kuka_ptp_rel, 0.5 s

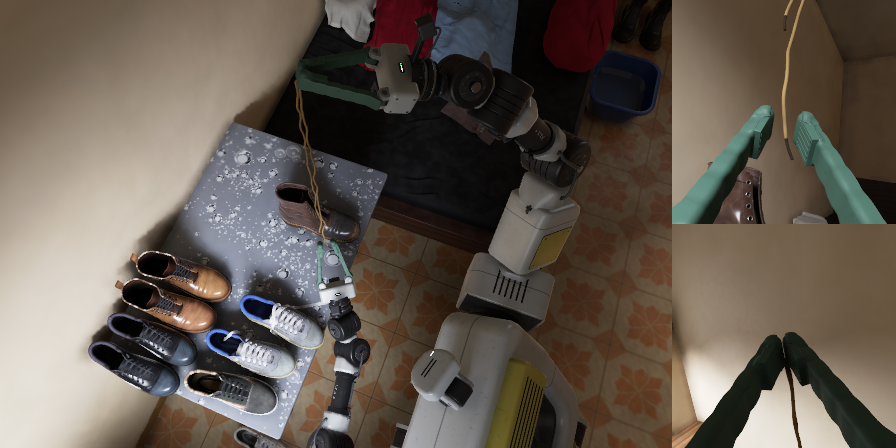R joints 38 145 54 68 -22 23 140, 589 -275 959, 84 48 26, 50 -87 0, 0. L joints 85 -6 -83 84 43 7 -145, 594 -269 242, 45 -64 62, -82 -57 0, 20. Torso joints 208. Camera 352 135 1540, 17 -34 -93, -93 -38 -4

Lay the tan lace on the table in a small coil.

R: GRIP(2.1)
L: PTP_REL {A1 0.14, A2 0.12, A3 0.03, A4 0.19, A5 -0.20, A6 -0.32, A7 -0.02}
L: GRIP(0.8)
